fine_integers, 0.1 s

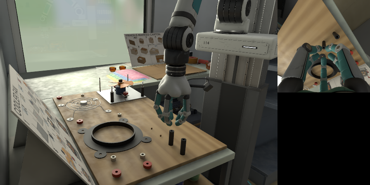R 543 66 927, 0 0 -100, 93 -36 0, 28, tips 0 -22 147, 21 -7 147, 12 17 146, -13 18 147, -21 -7 146. Base. Camera 1072 445 1243, -66 -67 -33, -71 70 1
54252,6560,92712,-25924,-17705,34,2758,0,-2188,14691,2051,-684,14653,1248,1738,14630,-1287,1796,14676,-2084,-710,14641,0,0,0

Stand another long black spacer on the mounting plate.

54289,6571,89946,-25922,-17703,45,2801,0,-2185,14695,2100,-759,14651,1271,1710,14647,-1363,1858,14684,-2127,-684,14642,-3,2,0
